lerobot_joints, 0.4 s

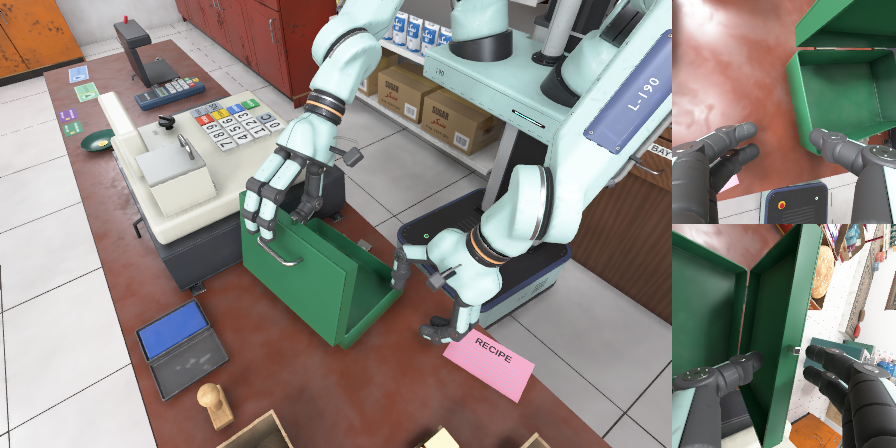R joints -38 71 -19 57 -15 22 8, 851 201 204, 65 29 -70, 64 29 71, 53, tips 0 -38 177, 15 37 178, -15 37 178. L joints 19 44 -4 90 5 35 55, 692 362 65, 30 -30 -91, 12 -93 34, 64, tips 0 44 172, 15 -43 174, -15 -44 173. Torso joints 541. Camera 957 610 625, -31 -62 -72, -86 50 -5
{"right_j1.pos": -37.9, "right_j2.pos": 70.7, "right_j3.pos": -19.5, "right_j4.pos": 56.6, "right_j5.pos": -15.2, "right_j6.pos": 21.9, "right_j7.pos": 7.8, "right_grip.pos": 35, "right_thumb_x.pos": 0.0, "right_thumb_y.pos": -38.5, "right_thumb_z.pos": 176.6, "right_index_x.pos": 15.2, "right_index_y.pos": 37.1, "right_index_z.pos": 178.2, "right_middle_x.pos": -15.2, "right_middle_y.pos": 37.1, "right_middle_z.pos": 178.2, "left_j1.pos": 19.2, "left_j2.pos": 44.0, "left_j3.pos": -3.7, "left_j4.pos": 89.8, "left_j5.pos": 5.5, "left_j6.pos": 34.7, "left_j7.pos": 55.1, "left_grip.pos": 42, "left_thumb_x.pos": 0.0, "left_thumb_y.pos": 43.7, "left_thumb_z.pos": 172.1, "left_index_x.pos": 15.2, "left_index_y.pos": -43.0, "left_index_z.pos": 173.5, "left_middle_x.pos": -15.2, "left_middle_y.pos": -43.6, "left_middle_z.pos": 173.4, "t1.pos": 541.2}

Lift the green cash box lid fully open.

{"right_j1.pos": -34.4, "right_j2.pos": 76.7, "right_j3.pos": -17.5, "right_j4.pos": 44.8, "right_j5.pos": -15.8, "right_j6.pos": 25.8, "right_j7.pos": 4.8, "right_grip.pos": 35, "right_thumb_x.pos": 0.0, "right_thumb_y.pos": -39.0, "right_thumb_z.pos": 176.8, "right_index_x.pos": 15.2, "right_index_y.pos": 37.7, "right_index_z.pos": 178.2, "right_middle_x.pos": -15.2, "right_middle_y.pos": 37.7, "right_middle_z.pos": 178.2, "left_j1.pos": 15.3, "left_j2.pos": 39.8, "left_j3.pos": -10.7, "left_j4.pos": 91.4, "left_j5.pos": 5.1, "left_j6.pos": 36.6, "left_j7.pos": 69.6, "left_grip.pos": 43, "left_thumb_x.pos": 0.0, "left_thumb_y.pos": 44.8, "left_thumb_z.pos": 172.1, "left_index_x.pos": 15.2, "left_index_y.pos": -42.6, "left_index_z.pos": 173.6, "left_middle_x.pos": -15.2, "left_middle_y.pos": -43.7, "left_middle_z.pos": 173.3, "t1.pos": 541.1}
